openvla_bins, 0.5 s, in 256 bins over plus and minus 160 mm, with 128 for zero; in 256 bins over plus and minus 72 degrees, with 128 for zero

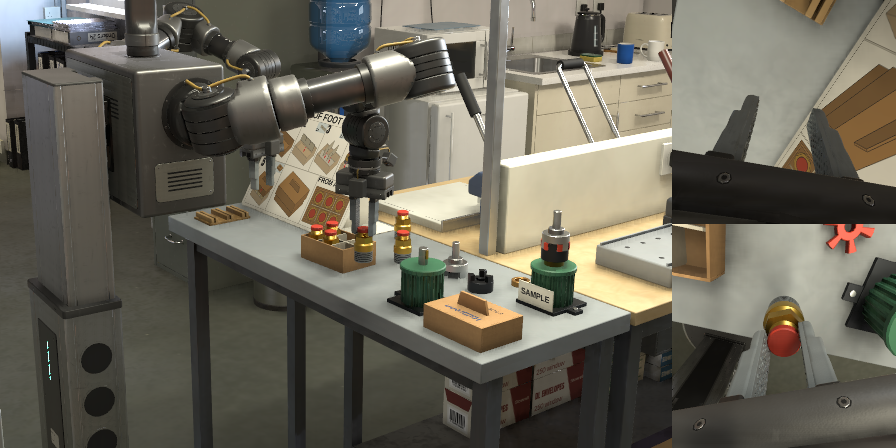R 58 9 2150, -1 96 29, 90 13 -41, 27. L -182 -102 2565, -1 96 29, 63 -22 75, 45. Base. Camera 754, 1 -96 -29

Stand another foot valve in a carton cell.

105 82 183 128 120 126 1 128 128 128 128 128 128 103 128 128 128
